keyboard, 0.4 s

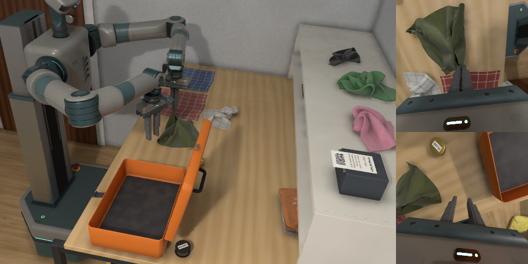R -128 937 1307, 0 100 1, -65 0 -76, 32. L -51 978 1596, 0 100 0, -98 0 18, 3. Base. Camera 1068, 4 57 82, 100 -6 0

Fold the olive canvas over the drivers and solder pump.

L> a20 r6 w3 z2
